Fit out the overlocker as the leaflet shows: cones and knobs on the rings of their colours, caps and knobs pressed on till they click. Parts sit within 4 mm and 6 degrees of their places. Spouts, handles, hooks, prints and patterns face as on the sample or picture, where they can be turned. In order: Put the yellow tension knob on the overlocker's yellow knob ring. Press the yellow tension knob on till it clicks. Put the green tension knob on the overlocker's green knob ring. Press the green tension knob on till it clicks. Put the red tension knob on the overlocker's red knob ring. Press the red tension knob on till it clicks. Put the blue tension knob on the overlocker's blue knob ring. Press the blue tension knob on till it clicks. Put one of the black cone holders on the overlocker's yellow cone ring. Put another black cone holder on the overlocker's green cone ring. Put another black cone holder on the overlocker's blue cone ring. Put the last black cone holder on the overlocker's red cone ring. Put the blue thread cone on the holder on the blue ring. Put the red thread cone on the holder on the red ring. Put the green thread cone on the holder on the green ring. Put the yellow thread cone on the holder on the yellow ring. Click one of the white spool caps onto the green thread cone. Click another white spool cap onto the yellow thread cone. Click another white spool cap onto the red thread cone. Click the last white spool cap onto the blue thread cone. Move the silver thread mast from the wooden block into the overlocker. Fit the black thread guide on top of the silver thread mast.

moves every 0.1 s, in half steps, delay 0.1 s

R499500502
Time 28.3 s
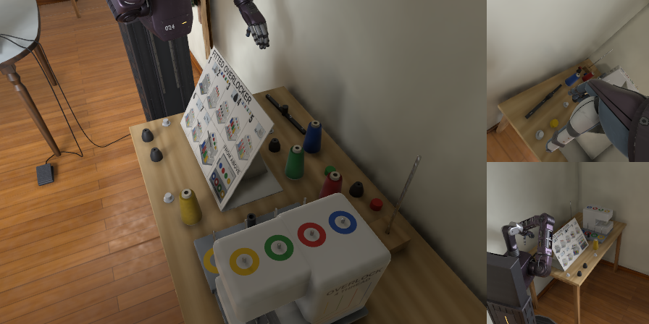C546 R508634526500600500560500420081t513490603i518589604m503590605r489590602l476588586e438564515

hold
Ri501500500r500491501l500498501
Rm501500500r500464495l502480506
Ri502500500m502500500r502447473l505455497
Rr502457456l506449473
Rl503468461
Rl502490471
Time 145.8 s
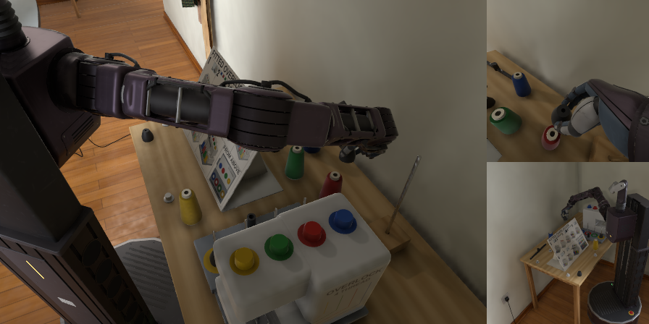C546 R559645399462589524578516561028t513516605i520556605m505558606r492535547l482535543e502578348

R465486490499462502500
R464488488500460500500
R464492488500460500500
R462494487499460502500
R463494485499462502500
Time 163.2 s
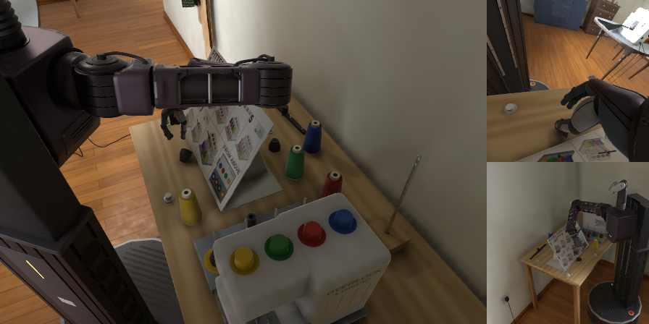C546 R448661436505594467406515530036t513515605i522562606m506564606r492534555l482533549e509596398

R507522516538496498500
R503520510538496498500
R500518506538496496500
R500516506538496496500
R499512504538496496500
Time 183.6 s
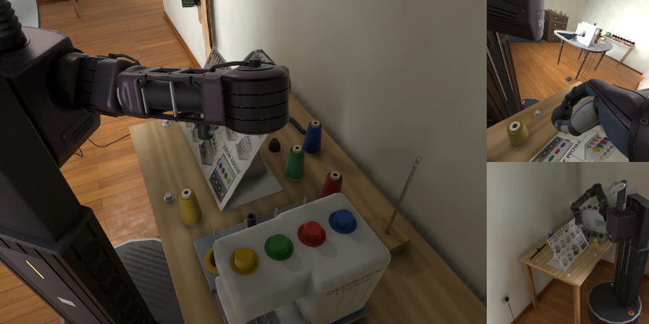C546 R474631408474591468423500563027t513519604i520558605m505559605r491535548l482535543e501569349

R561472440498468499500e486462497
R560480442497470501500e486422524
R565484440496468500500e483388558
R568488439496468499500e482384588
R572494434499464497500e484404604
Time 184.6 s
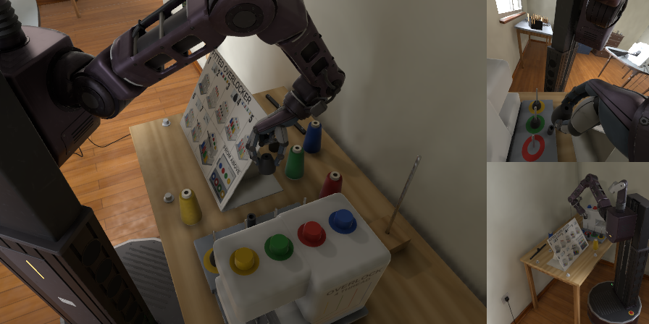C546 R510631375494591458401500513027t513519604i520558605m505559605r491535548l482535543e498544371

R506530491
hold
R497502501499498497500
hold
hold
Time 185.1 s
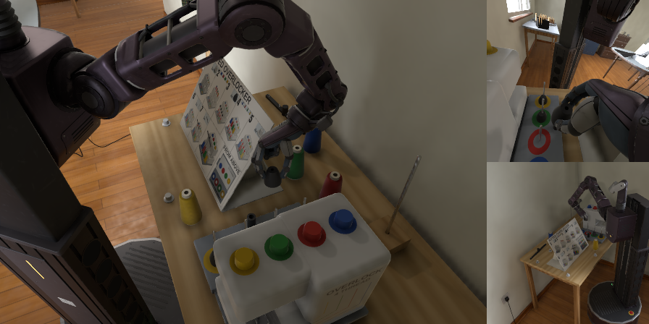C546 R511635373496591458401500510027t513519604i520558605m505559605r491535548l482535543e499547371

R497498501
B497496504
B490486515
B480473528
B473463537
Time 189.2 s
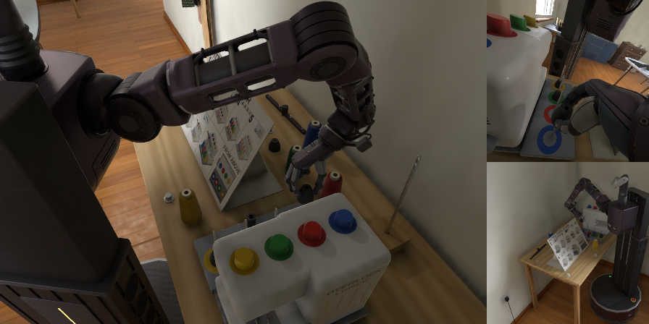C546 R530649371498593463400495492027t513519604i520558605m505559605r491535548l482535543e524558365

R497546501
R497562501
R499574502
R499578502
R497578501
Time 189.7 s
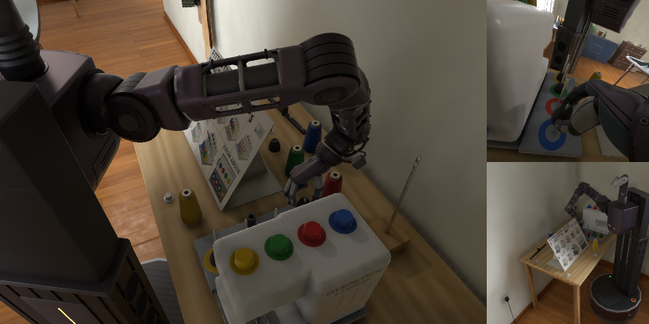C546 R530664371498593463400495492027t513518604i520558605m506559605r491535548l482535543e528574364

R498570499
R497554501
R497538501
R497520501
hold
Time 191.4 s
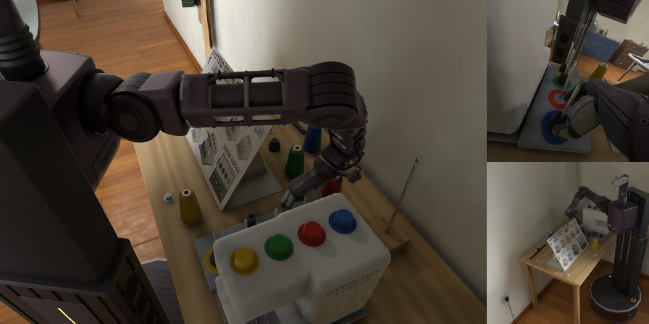C546 R530669371498593463400495492048t513509605i520569605m506569605r492534553l482533547e529579363

R497406501e483416513
R497418501l500500501e481430504
R498438503500504500500l500500502
R501462510501512498500
R504478519500522496500
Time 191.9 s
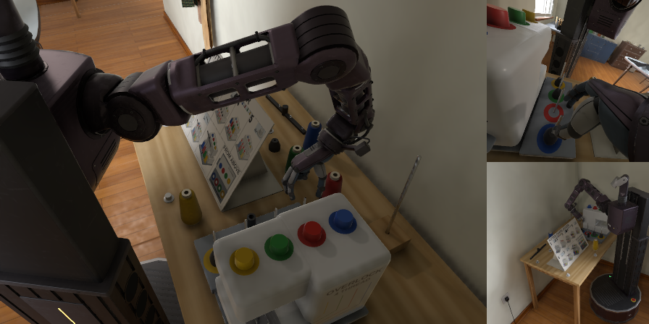C546 R530650371498593463400496494048t513509605i520569606m506569605r492534555l482533550e525559366

R505488527500532493500
R504492531499536490500
R502494534499538490500
R501498536499538490500
R500500538499538490500e502508485
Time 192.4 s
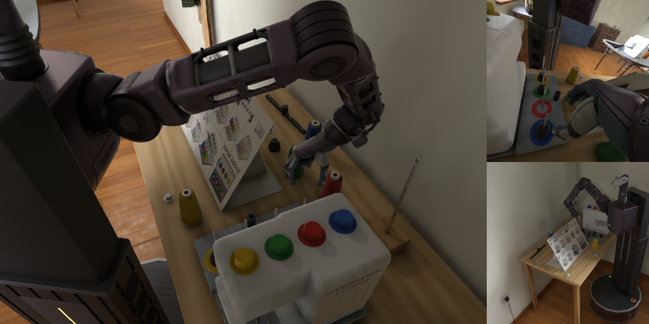C546 R531647379494593464403503523048t513509605i520569606m506569605r492534555l482533550e524557364

R502502539498538492500e504518474
R499502542497538493500e506524471
R497504546497538493500e507526474
R494508551497540493500e507528478
R490510557498540496500e508532484
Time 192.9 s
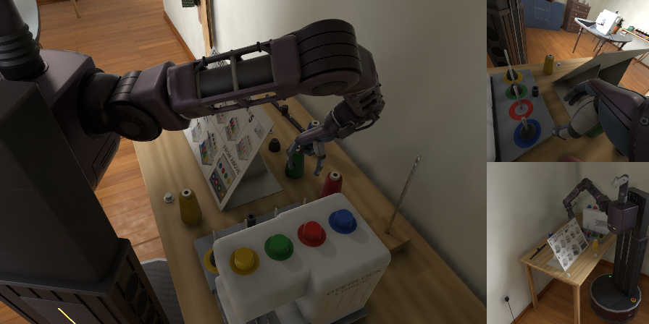C546 R531648389488593465416510554048t513509605i520569606m506569605r492534555l482533550e525561359

R486514567499540497500e510540488
R484516575500538500500e511542498
R480522584503538502500
R476526594504540505500
R475530600506540506500
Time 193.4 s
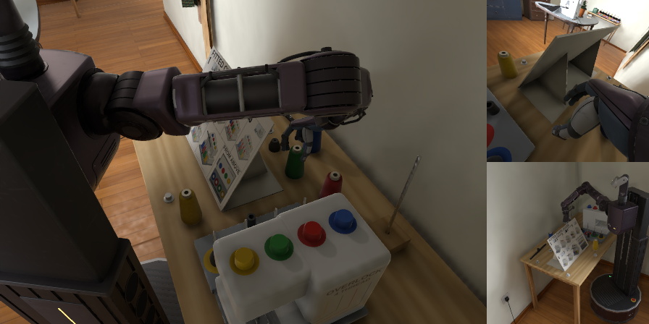C546 R527652408477593471440510579048t513509605i520569606m506569605r492534555l482533550e527570357

R477530599506538506500
R480532599506538506500
R483532594506540506500
R487534591506540506500
R489536588506540506500
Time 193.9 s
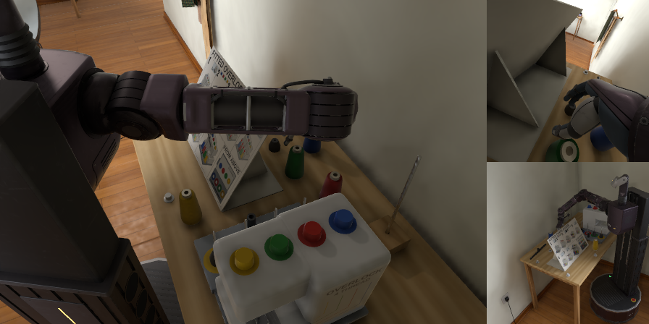C546 R522660434463592485470504595048t513509605i520569606m506569605r492534555l482533550e529587363

R492546585505538503500
R494556574505536503500
R494558551503524502500
R497552524502512501500
R497534508
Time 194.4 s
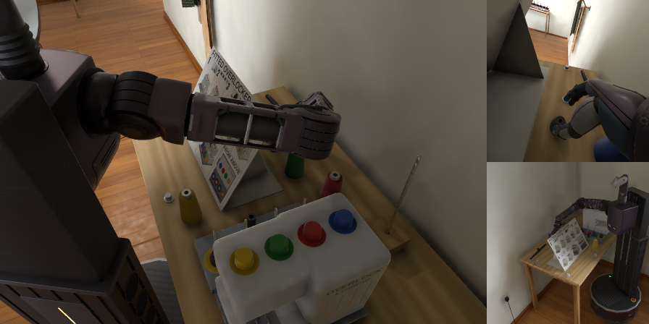C546 R520674452457590499497500600048t513509605i520569606m506569605r492534555l482533550e526607371

R499516502501502498500
hold
hold
hold
R498522499
R499544497498500499500
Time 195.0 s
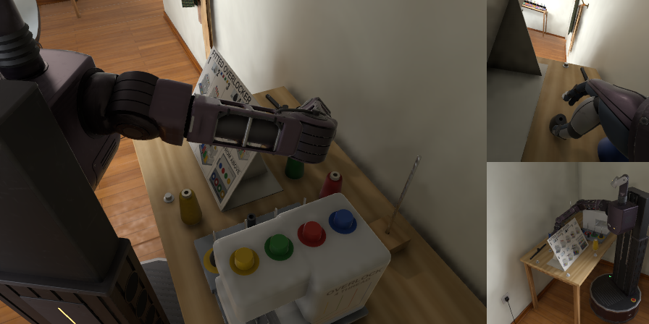C546 R521676452458591500498500600048t513509605i520569606m506569605r492534555l482533550e526609372

R498550499
R500538500
R500522500
R498510499
hold
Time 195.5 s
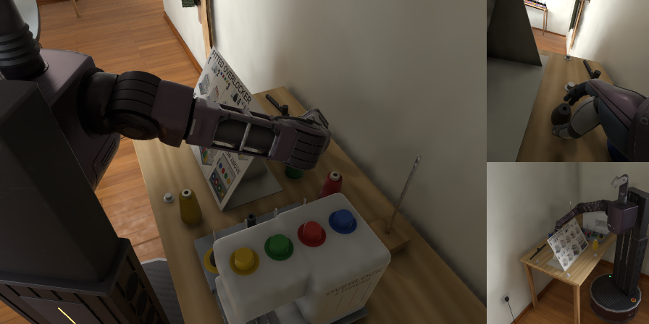C546 R521686452458591499498500600048t513509605i520569606m506569605r492534555l482533550e523615374

hold
hold
Rt500504500i500495500m500495500
R497500501
Rt500505500i500495500m500495500
Rt500504500i500494500m500495500
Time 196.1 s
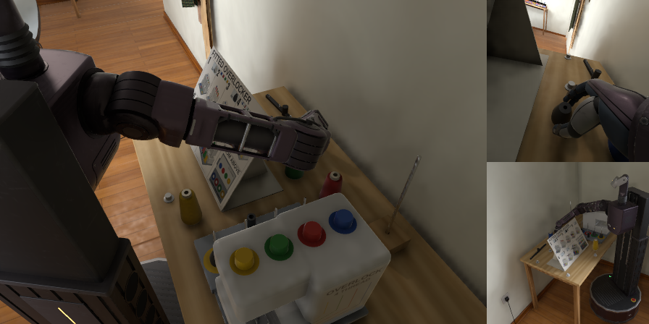C546 R521686452458591499498500600041t513512605i520566606m506565605r492534555l482533550e523616374

Rt500504500i500494500m500495500
Rt500505500i500494500m500495500
Rt500505500i500494500m500497500
Rt500500499i500494500m499500500
Rt500503499i499498499m500498499
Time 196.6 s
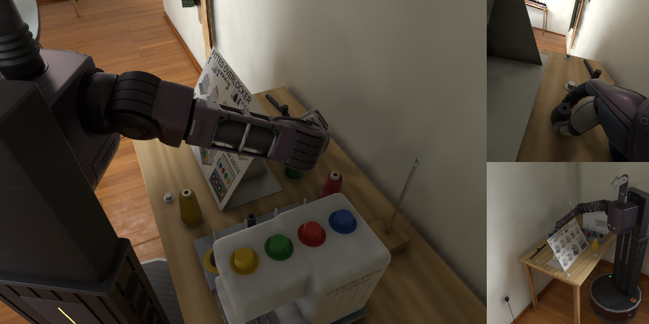C546 R521686452458591499498500600031t513516605i520558606m506560606r492534555l482533550e523616374

R497500501t500509499i499497499m500496499r500500499l500500499
Rt501512498m500495498r500500497l501500498
R497498501t501509499m500496499
R498494499t501509499i499495499l501500498
R498484499r500500498l500500498
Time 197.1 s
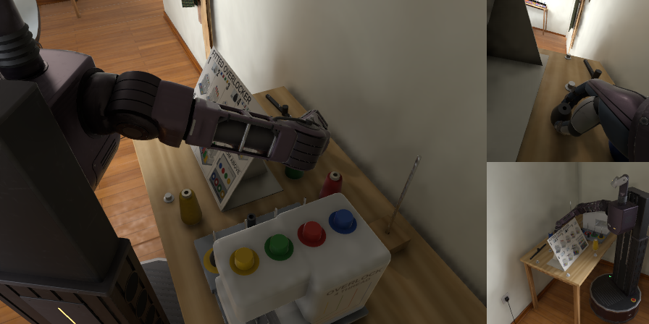C546 R520686452458591499498500600029t513517605i520558606m505559605r492534553l483533548e523615374

R499464497t501509498r500500498
R502442494500498500500r500500498l500500498
R503420481500494500500r500500498
R505404465500488500500m500496499r500500498l501501498
R507404448500482500500t501511498i499494498m500495498r500501498
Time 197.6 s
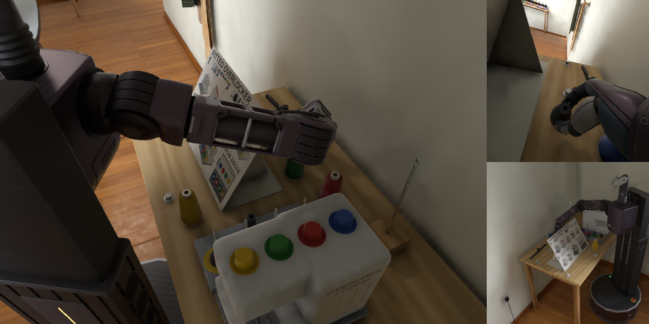C546 R521675450458591498497500600029t513517604i520558606m505559605r492533550l482533546e526607370

R509412433500478500500t501512498i499493498l500501498
R512424420500474500500
R513432411499470502500r500501499
R515442405499468502500l500501499e492416471
R515450401500466500500e490444463
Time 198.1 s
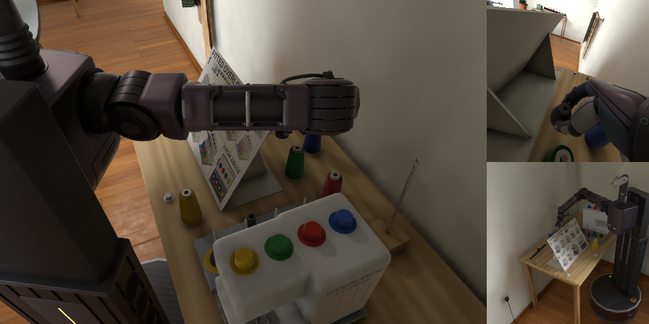C546 R524654433460591490477500597028t513517604i520557605m505559605r492534548l482534544e529581362

R516456399502466501500e488464455
R514462395499466502500r499501499e487470456
R511468396499464502500
R507474398497462501500
R501480408499460502500
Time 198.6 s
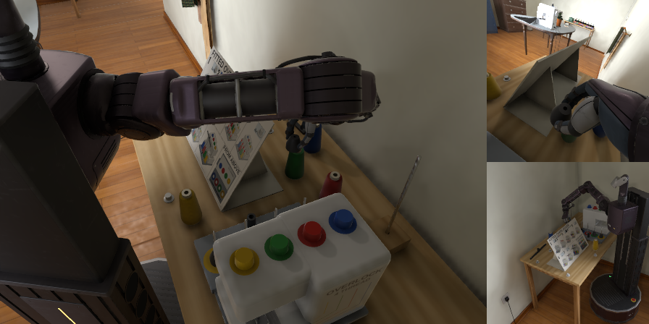C546 R528643404465591478447500585028t513517604i520557605m505559605r491536547l482535543e525567350

R495484419499458502500
R489488431500458500500
R485490441498458499500
R482494451498460499500
R480494457497460501500
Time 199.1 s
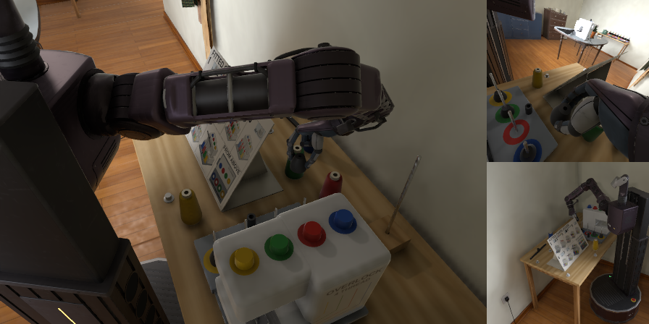C546 R527639386474591468423500564028t513517604i520557605m505559605r491536547l482535543e523563347

R477494462499460502500t500510498i500495499m499496499e494484501
R475496465500460500500t500509498e494480506
R474496467500462500500e494478506
R474498467500462500500t501508499m500496499e494476510
R473500468498460499500e493470522
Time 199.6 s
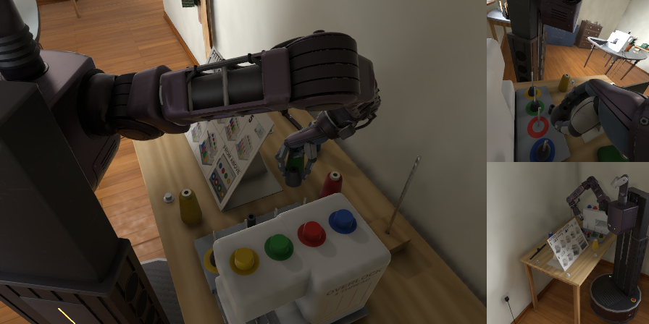C546 R522638376486591461406500533028t512517604i520557605m505559605r491536547l482535543e521558347

R472502470498460499500e492466531
R472502473500460500500e492464535
R472506473500462500500e494474529
R473512476499466502500e498488518
R477518481500470500500
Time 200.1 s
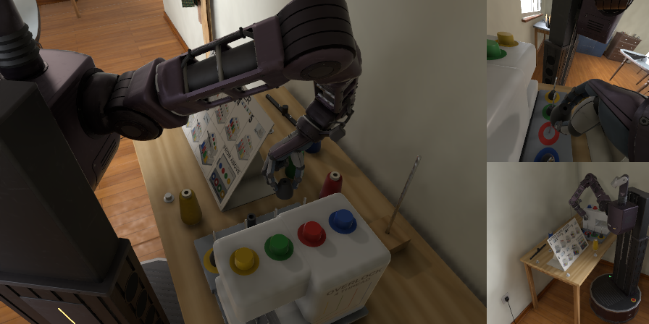C546 R516639368501591458400501499028t512517605i521557605m505559605r491536547l482535543e519549353

R482526487500478500500
R488530493500488500500
R495522497
R497510501500498500500
hold
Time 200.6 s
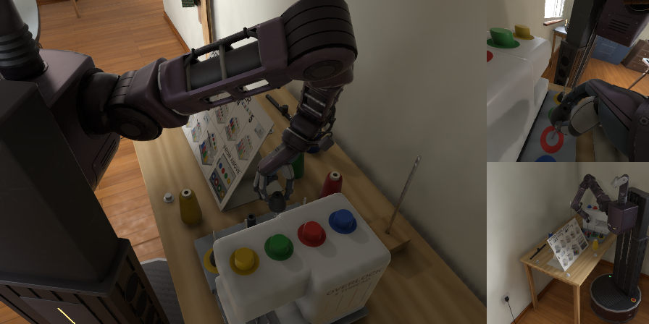C546 R513645364507591459402500482028t512517605i521557605m505559605r491536547l482535543e521552355

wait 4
R499498502
hold
hold
hold
R497504501505500503500
R497510501510500504500
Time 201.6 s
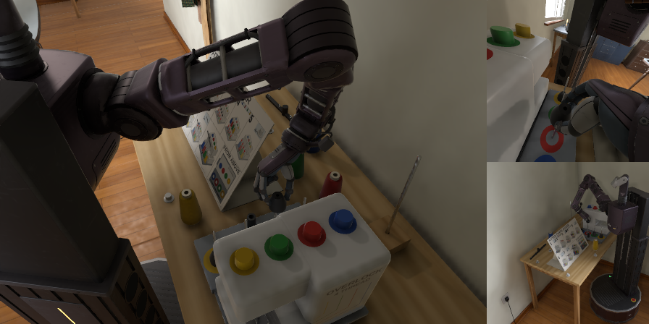C546 R513646364508591459402500482028t512517605i521557605m505559605r491536547l482535543e521552355

R497518501510500504500
R499522502
R499526502
R499532502
R497548501
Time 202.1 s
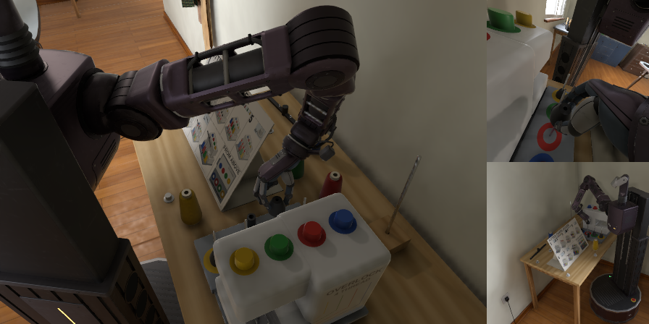C546 R513650365505593464402499482028t513517605i520557605m505558605r491536547l482535543e522555354

R498562499
R500574500
R499578502500500500500
R499576502
R498566499t502509499i499495499
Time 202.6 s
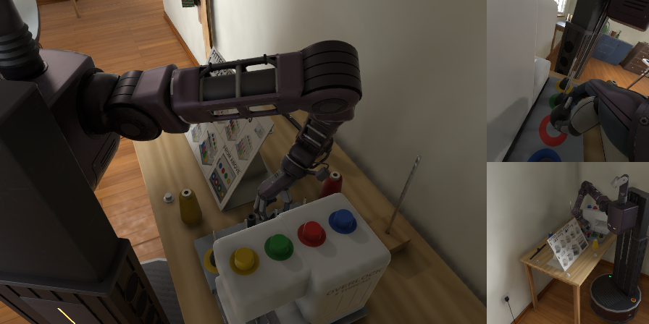C546 R513669365505593464402498482028t513518605i521557605m505559605r491536547l482535543e528573358

R497552501t502508499
R497538501
R499520502
hold
Rt500509498
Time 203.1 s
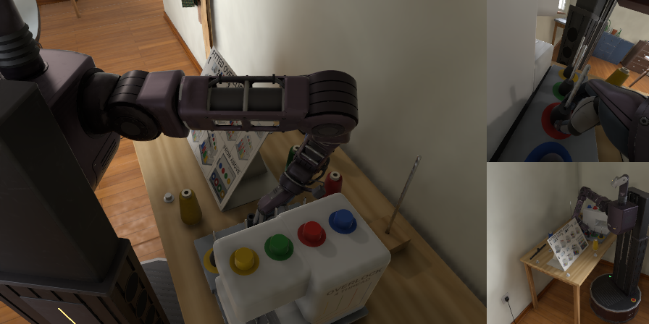C546 R513679364505593463402498482028t514518605i520557605m505559605r491536547l482535543e529580359

R500502500t500511498i499494499m500495499
Rt500512497i499493498
Rt500506499i499496499m500497499
R500500500t500499500i500499500m500500499
Rt500497500i500502500m500502500
Rt500495500i500504500m500504500
Rt500490500i500512499m500511500r500500501l500500501
R497498501t500494500i500512499m500510500r501497503l501498503
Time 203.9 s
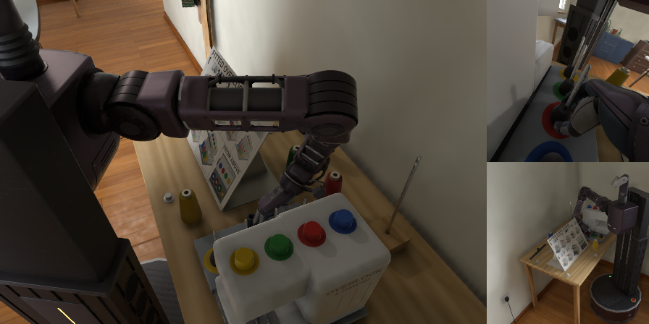C546 R513679364505593464402498482032t513515604i520559606m505561605r491536547l482535543e529580359

R496486502i500507500m500506500r500498505l500499503
R497464501r500499503l501498503
R497442501t499500500r500500502l500499504
R499426502r500500502
R499414502l500500503
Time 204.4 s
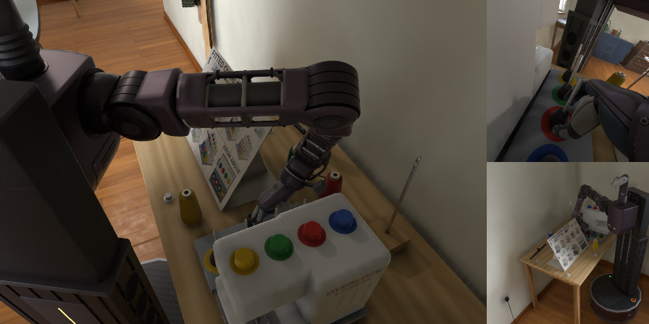C546 R513672364505593464402499482048t513509604i520570605m505570605r492534551l482533547e528574358

R497408501r500500502
R497412501r500500502e473426490
R500428504500502500500
R507442511502510501500r500500501
R517450522504520498500r500500501
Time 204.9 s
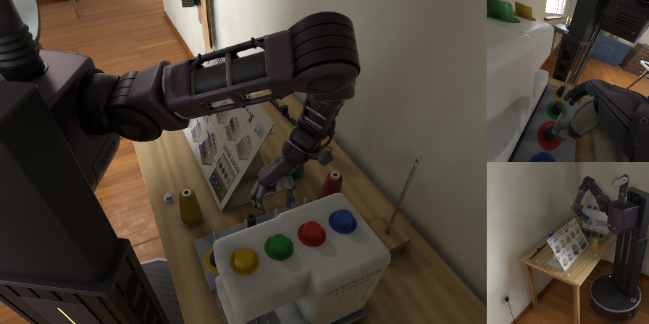C546 R513650365505593464401499483048t512509605i520570605m505570605r492533555l482533550e521554354

R525454532505530496500
R528456539506534494500
R529460544506536494500
R531464545506538494500
R529466547506538494500e497492498
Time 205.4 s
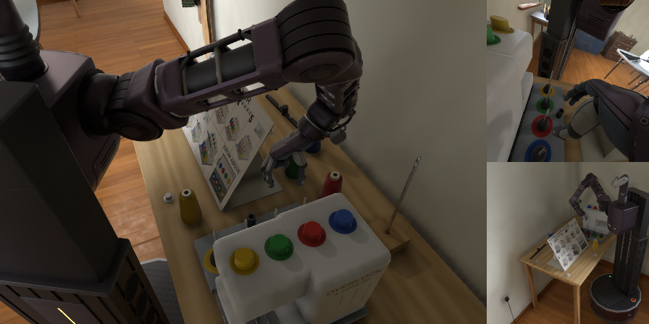C546 R519639373500595468400503507048t512509605i520570605m505570605r492533555l482533550e518550351

R529470547506538494500e497494501
R528474549506538494500e500500500
R530476554506538494500e502504501
R530478557506538494500e506510499
R529484559508538495500e511526490
